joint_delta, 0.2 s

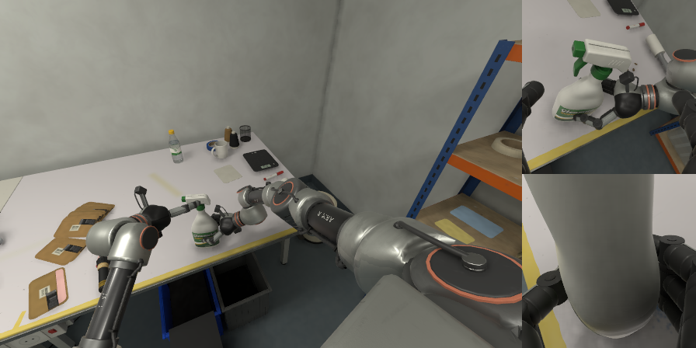R joints 65 22 -124 24 -155 -42 -23, 745 -276 30, 56 64 -53, 75 -66 0, 51, tips 0 -36 144, 23 30 146, 0 32 146, -23 35 146. L joints 36 -12 -38 80 29 -52 98, 693 -181 267, 49 -75 -44, -67 -65 36, 112, tips 0 66 145, 23 -102 129, 0 -64 146, -23 -102 129. Torso joints 839. Base. Head -39 36. Camera 118 -54 786, 63 -50 -59, -63 -78 0

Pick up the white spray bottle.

R501503500505502502498485t500532490i500482495m500480495r500481496 L500500500500500500500501t500501500i500500500m500500500r500500500 B500500500
